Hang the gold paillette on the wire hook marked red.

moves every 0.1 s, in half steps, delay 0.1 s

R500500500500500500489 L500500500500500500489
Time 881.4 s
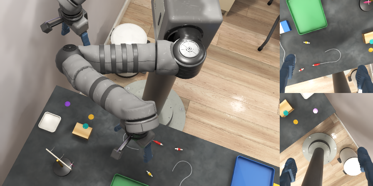C564 R465727404500600500430500572124e469654487 L517732316500600500430500572124e465701372

R496498499 L509488499500496494500
R491494495500500500462 L524472497498490485462e501486498
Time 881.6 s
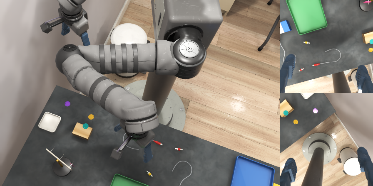C564 R465727404500600500430500572124e469654487 L517732316500600500430500572124e465701372

R481490486 L551440497499480470500e501482490
R472484477502502501460 L578406497498468453463e502486473
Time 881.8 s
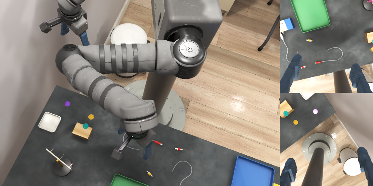C564 R464726403500600500430500572124e469654486 L521728316508600500427506568086e465699372

R464482466 L596382500495458440500
R457482457501502503500 L600370508495452434478
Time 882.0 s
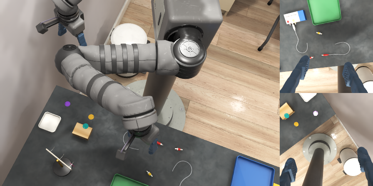C564 R462725401500600501430500572124e469654485 L526721315518598500423514562064e465698370

R454486446498502499460 L596368521493448433500
R451492435491502495460 L586368533493448433489
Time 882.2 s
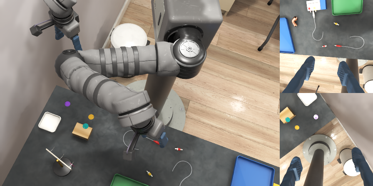C564 R458723398500600501431499572089e470654481 L535710316536593502419530550048e466699366

R453502423486502491460 L572370543495448436500
R457510416482502490460e489566442 L559370552496446438494
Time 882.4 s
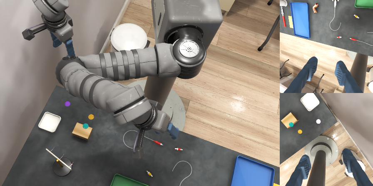C564 R454723392502600499431502573054e470656476 L542699319552585507420547537038e467700362

R469524411477502487468e484580449 L541372559496446438500
R483536411471504485480e482584463 L524376564495446440497
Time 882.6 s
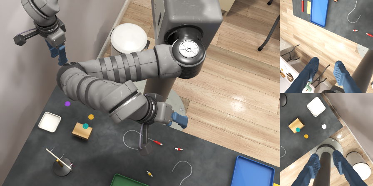C564 R450724383507599492432510573011e468665468 L548686324567572517426564521032e468702355

R498552411468504482500e479584479 L503380572497444443500
R514566412464504481500e478586489 L484384579498442447500
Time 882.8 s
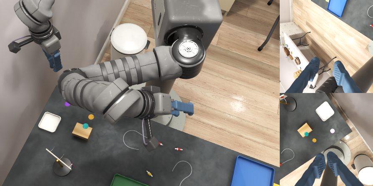C564 R449728376512598484434520572004e467671466 L548676330575561527435576509029e470704351

R529582406462504480500 L465394587499440449500
R541596402459506477500 L446404594498440451500
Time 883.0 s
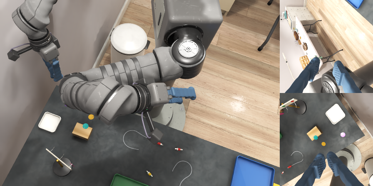C564 R450733370516596476435528571004e466675465 L547668335577553536443582501029e470704350

R550606398456508474500 L431424602498440460500
R557610396454508473500 L416444608494440467500
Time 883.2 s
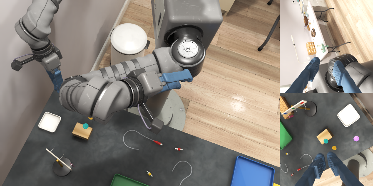C564 R454741362522591466439540568004e465683464 L543661343577543548456589492029e471705347

R562606400452510473500 L406472613491440474500
R567598406451512475500 L402496614490442478500
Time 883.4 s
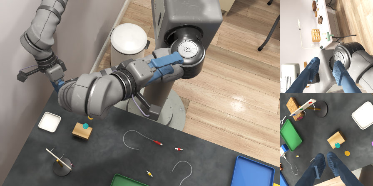C564 R459750353528584454444553563004e464695463 L536656352571537560466592483029e471706346

R571582413449514474500 L401526612486442485500e533566447
R575566421449516476500 L401554610480444492500e567578397
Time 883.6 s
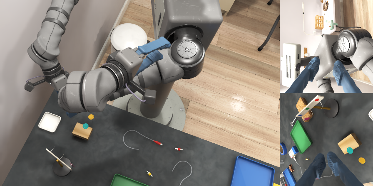C564 R464758345533575442451566557004e464706463 L528656362563535569475594475029e472709345

R576550429447518475500 L404582600473446498500e597578362
R578536436446520477500 L408606589468448501500e616568356
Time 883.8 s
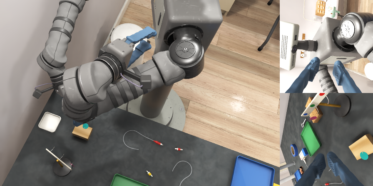C564 R470764339535563431458576549004e466718465 L520660371553538576482592466029e476715339

R579524449446522479500e543632536 L415624572465454504500e611550377
R578514463445524481500e552630543 L422636556460460507500e602532400
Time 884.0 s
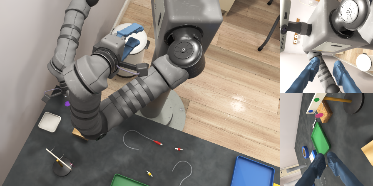C564 R477767333535550421466586539004e469729467 L512669379542545579488589456029e485722327

R574506483447526482500 L430644537456466507500e605512403
R573498502448528480500 L435650522453468509500
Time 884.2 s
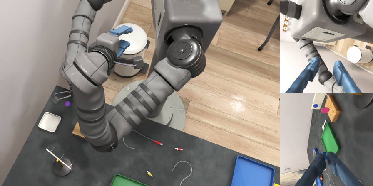C564 R483768330531535412473592527004e472740470 L505680384533555577492583445029e493725318

R567490519451530481500 L440654505451472508500
R564484537455530484500e584616568 L442656492450476507500
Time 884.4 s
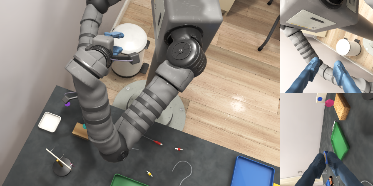C564 R489768330526520406480597516004e477750474 L500693385525565572496575434029e502726311

R557484551460530486500e602616571 L445652481450480507500
R551488564466528487500 L449646474452482506500
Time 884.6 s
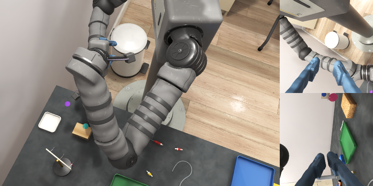C564 R494767334518508402485599505004e483759480 L495705385520575563499565424029e509725305

R545498579473528487500 L452644466452482506500
R538516593479530487500 L453648462453484509500
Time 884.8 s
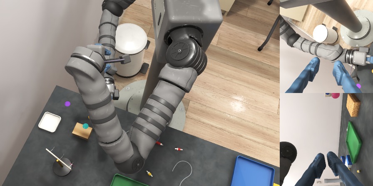C564 R499766341508496400490599495004e500775489 L489721382515585551504551414029e516723300

R533538609485532489500 L453652456453486509500e537496482
R527560621488532490500 L455656450453486509500e531504487
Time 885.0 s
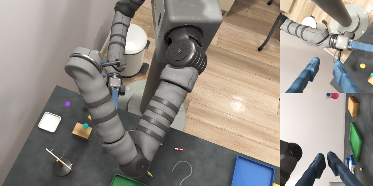C564 R501768347501492400492599492004e508780492 L486730380512590542506542409029e518722299

R521582630495532490500 L456656447453486509500e526510491
R516600637503530490500 L457658443455488509500e523514494
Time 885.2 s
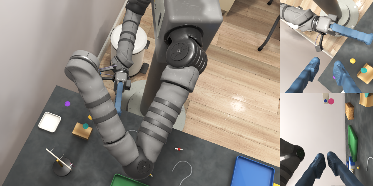C564 R504775360489489401494599490004e525786507 L481747374508596528510527404029e522723298

R509608633509528490500 L461656442457490512500
R500610623513528491500 L467654446459490512500
